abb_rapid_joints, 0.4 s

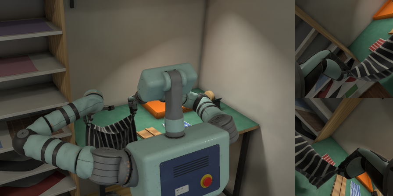R joints 82 43 -46 120 95 -136 126, 513 -69 267, 14 0 -99, 99 -1 14, 0, tips 12 27 104, 17 37 104, 4 39 104. L joints 83 63 -51 125 92 -112 112, 514 144 270, 13 0 -99, -99 1 -13, 0, tips 12 -28 104, 17 -39 104, 3 -43 103. Torso joints 196. Base. Camera -703 543 1013, 78 -44 -44, -48 -88 2
T_ROB_R: MoveAbsJ [82.1,42.6,-46.2,119.6,95.2,-135.5,126.1], vmax, fine, tool0;
T_ROB_R: g_MoveTo 0.0;
T_ROB_R: Set_thumb [11.9,26.6,104.2];
T_ROB_R: Set_index [16.6,37.4,103.8];
T_ROB_R: Set_middle [3.5,39.1,104.4];
T_ROB_L: MoveAbsJ [83.4,63.0,-50.5,125.4,91.9,-112.5,111.8], vmax, fine, tool0;
T_ROB_L: g_MoveTo 0.5;
T_ROB_L: Set_thumb [11.8,-27.7,103.9];
T_ROB_L: Set_index [17.0,-38.7,104.3];
T_ROB_L: Set_middle [3.5,-42.8,103.0];
Set_torso [196.3];
Set_base [0.0,0.0,0.0];

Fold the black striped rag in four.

T_ROB_R: MoveAbsJ [81.5,47.3,-48.5,130.0,98.9,-139.0,135.5], vmax, fine, tool0;
T_ROB_R: Set_thumb [14.5,43.8,98.3];
T_ROB_R: Set_index [16.3,28.3,99.6];
T_ROB_R: Set_middle [3.9,35.9,102.4];
T_ROB_L: MoveAbsJ [83.9,64.6,-53.2,134.5,92.1,-116.1,121.6], vmax, fine, tool0;
T_ROB_L: g_MoveTo 0.0;
T_ROB_L: Set_thumb [14.2,-42.2,99.0];
T_ROB_L: Set_index [15.9,-28.2,99.3];
T_ROB_L: Set_middle [3.5,-42.8,102.4];
Set_base [-0.1,0.1,0.0];
